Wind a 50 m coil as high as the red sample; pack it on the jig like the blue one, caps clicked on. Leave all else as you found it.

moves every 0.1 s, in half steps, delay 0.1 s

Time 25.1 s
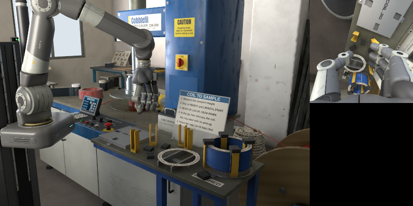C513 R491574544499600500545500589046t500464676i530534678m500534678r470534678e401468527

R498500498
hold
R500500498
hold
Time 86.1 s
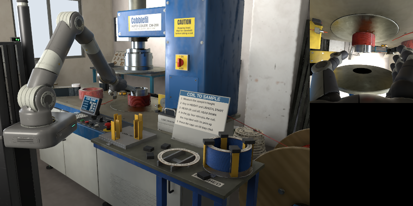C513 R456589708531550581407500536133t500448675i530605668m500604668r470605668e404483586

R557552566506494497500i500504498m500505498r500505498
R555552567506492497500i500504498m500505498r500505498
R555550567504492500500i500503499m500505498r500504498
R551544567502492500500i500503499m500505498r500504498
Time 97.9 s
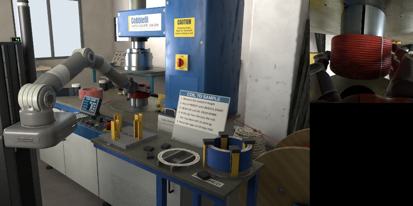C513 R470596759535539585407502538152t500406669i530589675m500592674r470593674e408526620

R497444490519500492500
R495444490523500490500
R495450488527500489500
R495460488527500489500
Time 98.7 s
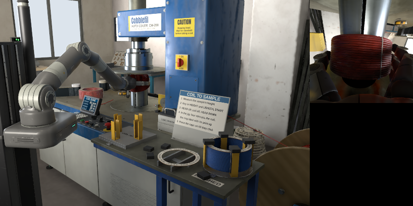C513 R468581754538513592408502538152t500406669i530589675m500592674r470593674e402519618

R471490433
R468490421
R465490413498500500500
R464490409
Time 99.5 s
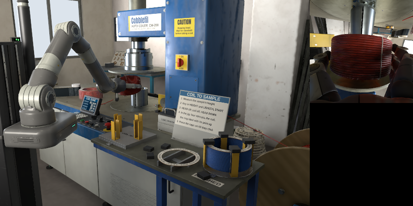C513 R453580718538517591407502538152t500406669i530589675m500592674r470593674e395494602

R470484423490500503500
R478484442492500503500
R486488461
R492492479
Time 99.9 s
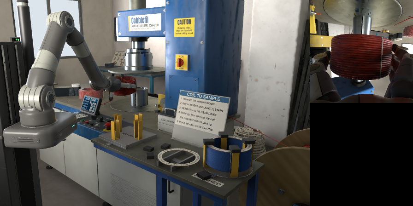C513 R447578704537524590407502538152t500406669i530589675m500592674r470593674e391483590

R497496490500502500500
hold
R498492498502500500500
R498492498
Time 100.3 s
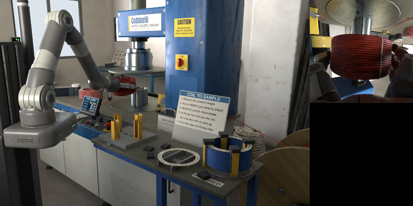C513 R447578702538525589408502538152t500406669i530589675m500592674r470593674e391482588

hold
hold
R500492496
R499490494
hold
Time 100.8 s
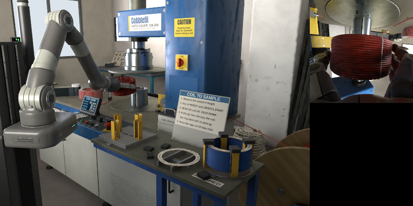C513 R447578702537525589408502538152t500406669i530589675m500592674r470593674e391482588

hold
hold
hold
R501492488504498498500
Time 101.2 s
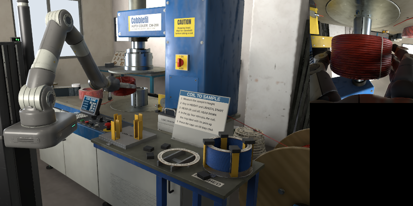C513 R447578702537525589408502538152t500406669i530589675m500592674r470593674e391482588

R501490474502494498500
R507490451502488500500
R511488430502484500500
R513490410500478500500
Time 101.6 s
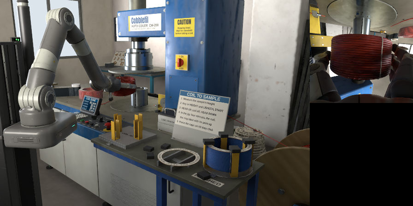C513 R448578695532525592405502532152t500406669i530589675m500592674r470593674e393480585

R512490400500474498500
R513490394500474500500e527484453
R515492396500474500500e526488459
R515492396500474500500e530492461
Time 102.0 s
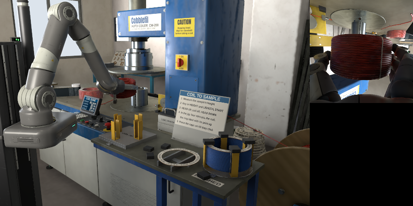C513 R450577673514526595401502514152t500406669i530589675m500592674r470593674e400475574

R517492396500474500500e532496464
R519492395500474500500e535500468
R519494397500474500500e537504474
R521494397500472500500
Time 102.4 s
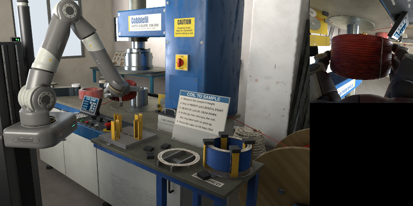C513 R454576651494528596400503493152t500406669i530589675m500592674r470593674e406474566

R523494397498472498500
R525496397498472498500
R526496399500472500500
R526498401498472500500
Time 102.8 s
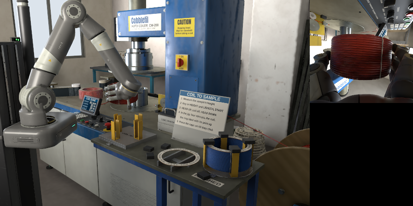C513 R458576628474530592404504472152t500406669i530589675m500592674r470593674e415476561

R528498401498470500500
R530498400498470500500e557530490
R530498400498472498500
R528498403500472498500
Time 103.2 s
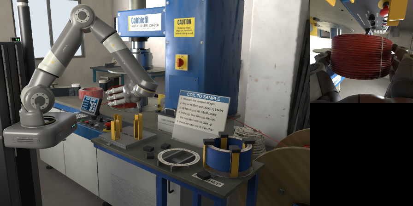C513 R464576606454533583413503451152t500406670i530589675m500592674r470593674e427481558

R528496405500472500500
R528498407498472500500
R525500415498474500500
R517510436496480498500
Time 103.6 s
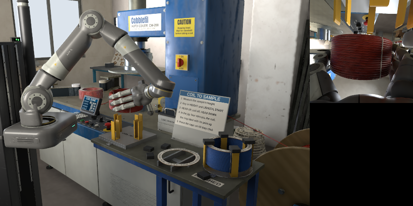C513 R470576585438536570426503433152t500406669i530589675m500592674r470593674e438487552

R510520457493486495500
R502520480495492494500
R499516494495498494500e502508522
R498508500e500504518
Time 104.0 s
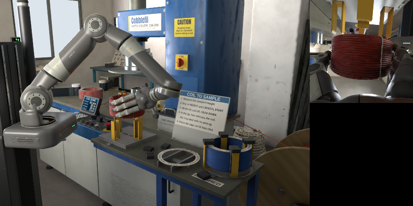C513 R472581576433542562433503426152t500406669i530589675m500592674r470593674e443491551

Re500502504
hold
hold
hold
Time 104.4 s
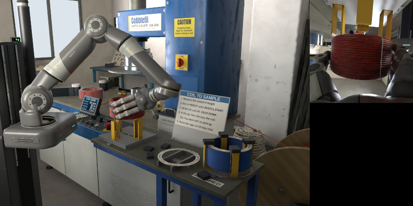C513 R472582577434543562433503426152t500406669i530589675m500592674r470593674e442491554

hold
R500496500
R498496502500500504500
hold
hold
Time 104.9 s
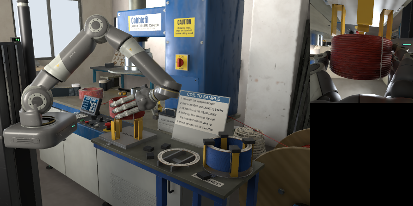C513 R472582577434543561433502426152t500406669i530589675m500592674r470593674e443492555

hold
R500502500
R500510502502500500500
R500512502
R500512500
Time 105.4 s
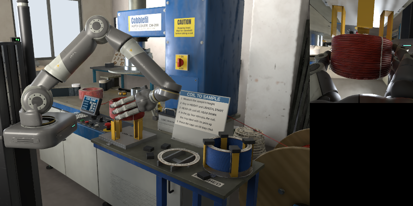C513 R472584578434543561433502426152t500406670i530589675m500592674r470593674e443492555

R500516498
R500522498
R500524498
R500524498
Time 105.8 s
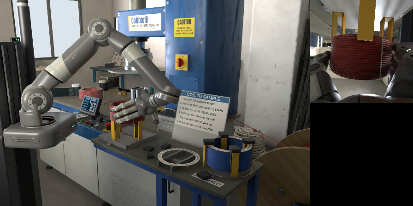C513 R472589578434543562433502426152t500406669i530589675m500592674r470593674e446495557

R500524498
R500526498
R500522498
R498516496
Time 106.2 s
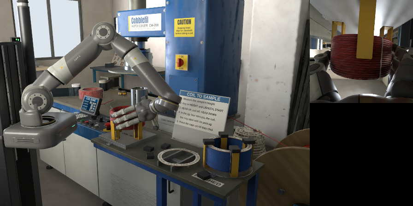C513 R472596578434543562433502426152t500406669i530589675m500592674r470593674e449499559

hold
R500496498
hold
hold
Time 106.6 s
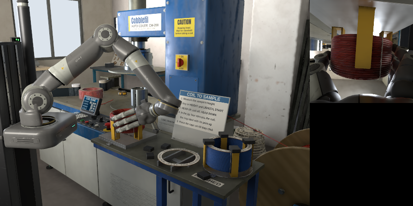C513 R472599578434543561433502426152t500406670i530589675m500592674r470593674e450501559

hold
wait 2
R500494496
hold
hold
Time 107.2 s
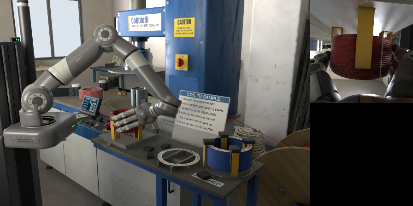C513 R472599577434543561433502426152t500406669i530589675m500592674r470593674e450501559

hold
Rr500513494
hold
Rr500513493
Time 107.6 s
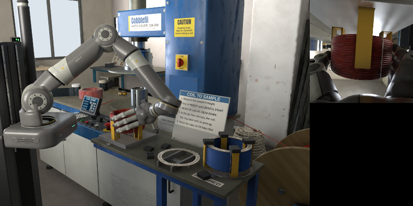C513 R472599577434543561433502426152t500408670i530591674m500594674r470599672e450501559

Rt500537505i500476506m500473507r500512492
Rm500472507r500512492
Rt500536505
Rt500535505i500475507m500471508r500506496
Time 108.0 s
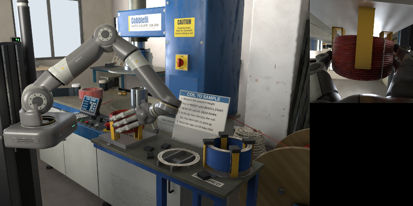C513 R472599578434543562433502426152t500410671i530593673m500595673r470614663e450501559

Ri500474507r500504497
hold
R502494498500500502500
hold
hold
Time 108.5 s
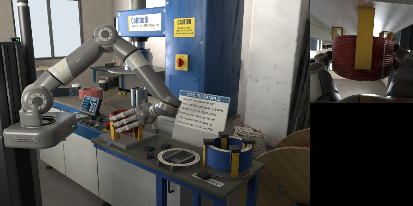C513 R472599578434543561433502426152t500410670i530593673m500595673r470617661e451501559

R502500500
R504510502
R502516502
R502520500
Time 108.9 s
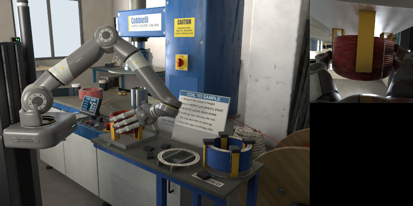C513 R472601578434543561433502426152t500410671i530593673m500595673r470617661e452503559

R500522498
R500520498
R500518498
R502514498
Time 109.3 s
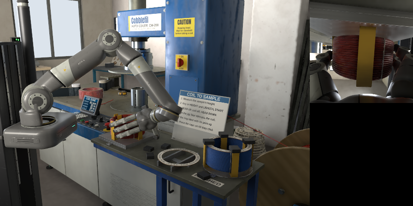C513 R473607578434542562433502426152t500410671i530593673m500595673r470617661e454507561

hold
R498506500
hold
hold
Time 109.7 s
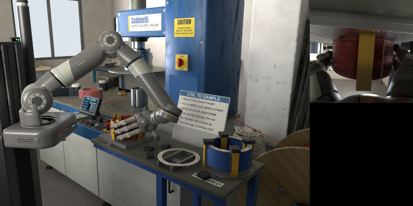C513 R473608578434542562432502426152t500410671i530593673m500595673r470617661e455508561

hold
R500500498
R500496498
hold
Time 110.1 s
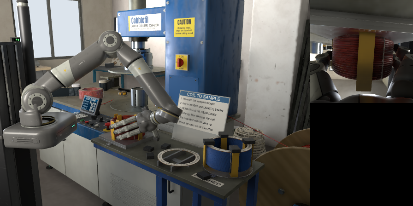C513 R473608578434542562433502426152t500409670i530592673m500595673r470617661e455508561

hold
R498502500500500500500t500530506i500481506m500474508r500504498
Rt500514505i500491504m500488505r500503498
Rt500495499i500509496m500506497r500501499
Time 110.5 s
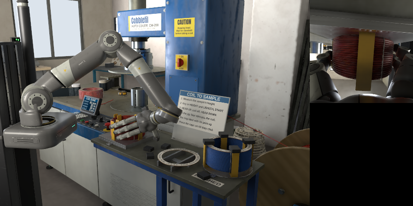C513 R473608578434542562432503427152t500410671i530593673m500595673r470618660e455507561

Rt500477489i500522489m500518490
Rt500473485i500522489m500518490
Ri500517490m500517490r500501500
Rm500509494
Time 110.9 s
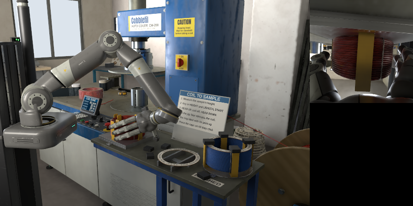C513 R473608578434542562432502427152t500392664i530611665m500609666r470618660e455508561

Rt500494497i500504497
hold
R502492498t500508508i500491506m500491506r500490506
R506478495498500498500t500514512i500487509m500487509r500486509
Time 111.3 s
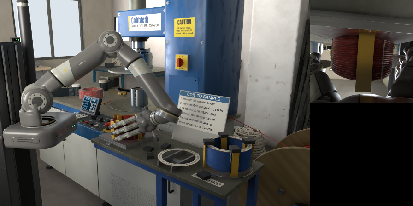C513 R473608578434542562432502426152t500380656i530618660m500618660r470619660e455508561

R509454491495500494500t500516512i500488508m500488508
R509426491493500491500t500516511i500491506m500491506r500492506
R507408493491500489500t500514509i500487508m500487508r500487508e445434494
R504402498489502489500t500512507i500487508m500487508r500485509e437434495
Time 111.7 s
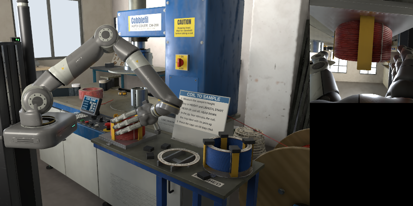C513 R474598576436547561432502426152t500395668i530605669m500605669r470606669e449500559

R501418512491508493500t500511505i500488507m500488507r500486507e437440495
R495444529493516495500t500510503i500488504m500488504r500488504
R490470543496524498500i500488502m500488502r500489502
R488490554498532500500t500502500i500488500m500488500r500488500
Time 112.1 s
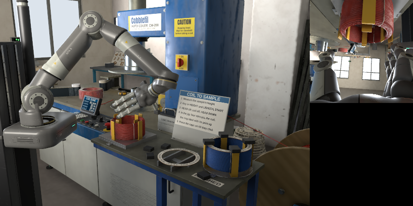C513 R475581579444556561428502431152t500409676i530590678m500590678r470589678e435486558

R488502558500534500500i500489500m500489500r500489500
R488504560500534500500t500504500i500489500m500489500r500490500
R486502560500534500500t500511500i500489500m500489500r500489500
R486502560500534500500t500512500i500489500m500489500r500489500
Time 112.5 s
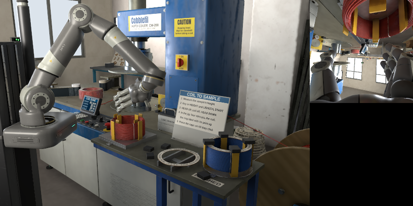C513 R472580592460556573413501452139t500412676i530574678m500574678r470574679e424480559

R488504560500536500500t500511500i500489500m500489500r500489500
R488504562498536500500t500510500i500489500m500489500r500489500
R486502560498534500500t500510500i500489500m500489500r500489500e437476493
R486502560498534500500t500510500i500488500m500489500r500489500e438478488
